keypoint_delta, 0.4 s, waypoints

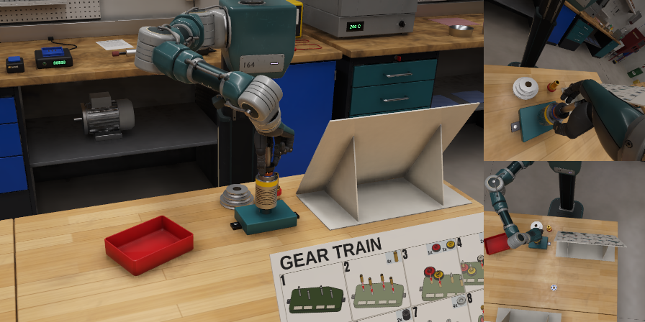R 67 568 1243, -1 100 -1, 38 1 93, 49, tips 15 14 124, 23 78 125, 6 79 125, -10 40 66, -22 40 59. Base. Camera 1583, 1 41 91, 100 -1 0

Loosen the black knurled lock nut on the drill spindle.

R498499499458500543547499456t500500500i500500500m500500500r500500500l500499501 B500500500
